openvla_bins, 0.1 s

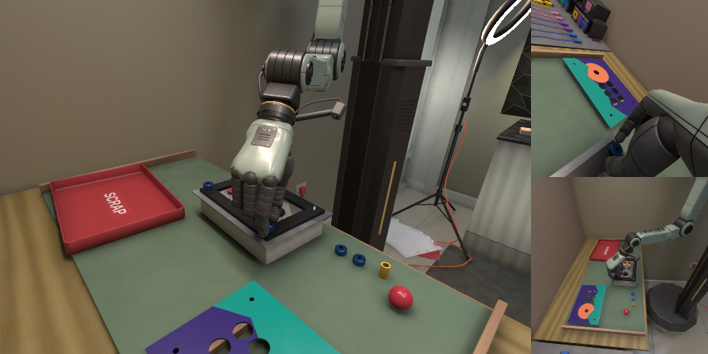R 5 73 502, -2 91 41, -39 37 -84, 13, tips 20 33 149, 20 79 150, 8 52 89, -14 48 80. Base. Camera 1166, 3 -91 -41

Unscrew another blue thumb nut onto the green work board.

128 128 128 127 147 136 29 128 128 128 128 128 128 128 128 128 128 128 128 128 128 128
